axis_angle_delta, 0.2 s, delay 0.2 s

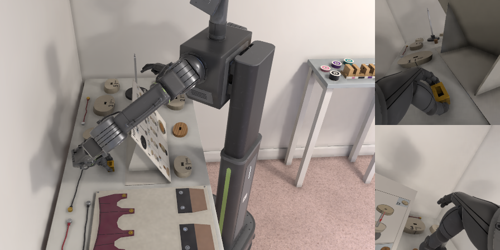R 421 -81 243, 56 26 -79, 82 0 58, 81, tips 13 -11 103, 20 89 104, 5 90 105, -8 34 56, -18 33 50. L 355 311 20, -38 -33 -87, -66 75 0, 38, tips 13 -14 105, 20 -65 106, 5 -65 105, -8 -34 56, -18 -33 50. Base. Camera -490 1141 1124, 39 -69 -60, -85 -52 4

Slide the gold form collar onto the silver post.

right position: 0.0 0.0 0.0; rotation: -0.67 -0.45 -0.59 0.1; thumb: -0.1 0.0 0.0; index: 0.0 -0.1 0.0; middle: 0.0 -0.1 0.0; ring: 0.0 0.0 0.0; little: 0.0 0.0 0.1
left position: 0.0 0.0 0.0; gripper: 2.1; thumb: 0.1 -2.0 -0.5; index: -0.1 1.0 -0.2; middle: 0.0 0.9 -0.2; ring: 0.0 0.0 -0.3; little: 0.1 0.0 -0.3
base: 0.0 0.0 0.0
